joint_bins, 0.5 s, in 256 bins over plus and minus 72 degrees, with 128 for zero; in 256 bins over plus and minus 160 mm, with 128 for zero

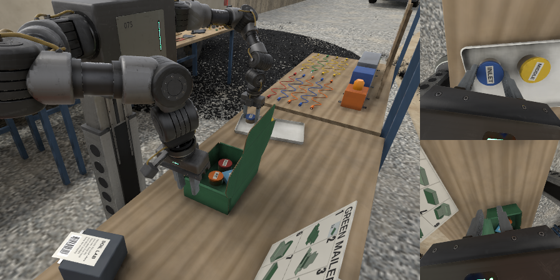R joints 100 48 -104 109 -71 9 61, 494 -288 1027, 0 19 -98, -100 -1 0, 30. L joints 80 70 -122 109 -51 -15 29, 351 482 830, 0 0 -100, 100 -8 0, 54. Torso joints 819. Base. Camera 784 -698 1483, -41 73 -54, 86 50 2

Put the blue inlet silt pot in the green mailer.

128 128 128 128 128 128 128 69 142 135 134 140 109 132 135 95 128 128 128 128
